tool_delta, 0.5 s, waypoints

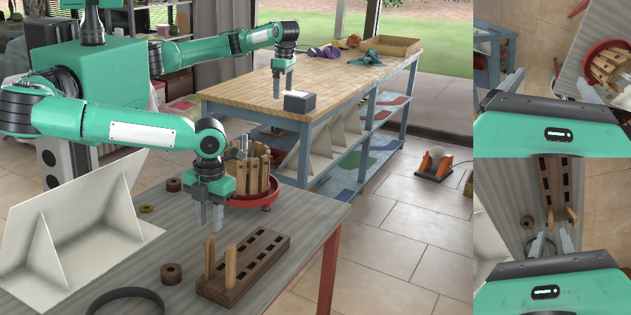R -52 574 912, 0 100 0, 84 0 -54, 32. L 171 464 1614, 0 100 -1, -44 -1 -90, 110. Base. Camera 768, 1 41 91, 100 -2 0

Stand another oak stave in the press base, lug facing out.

R501497544501499501500 L500500500500500500500 B500500500
